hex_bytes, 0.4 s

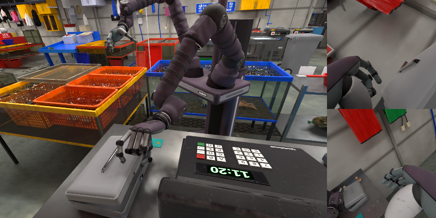R -214 111 904, 46 50 -73, -88 12 -47, 114, tips 15 -24 137, 21 109 141, 4 109 141, -13 110 136, -28 111 118. L -105 370 332, -28 66 -70, 59 69 41, 37, tips 15 -4 129, 15 -78 130, 7 -35 80, -9 -32 70, -22 -32 63. Camera 476, -2 49 87, 100 4 0

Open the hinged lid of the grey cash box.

80080080080080080000080080080080080080080080080080080080080080080086F6606D96DF7D6B77B1D800800800800800800800800800800800800800800800
